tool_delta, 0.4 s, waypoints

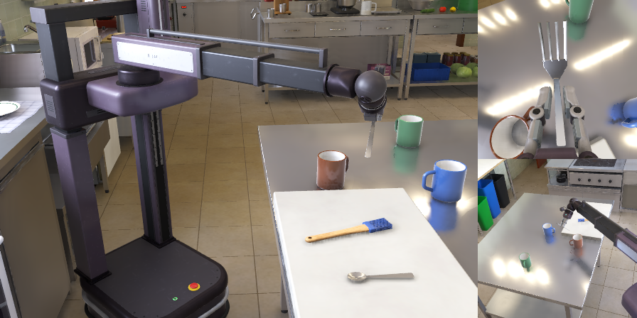R 360 429 1258, 28 63 72, 93 1 -37, 13. Camera 1517, -1 40 92, 100 2 0

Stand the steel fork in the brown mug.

R514409450463530523487
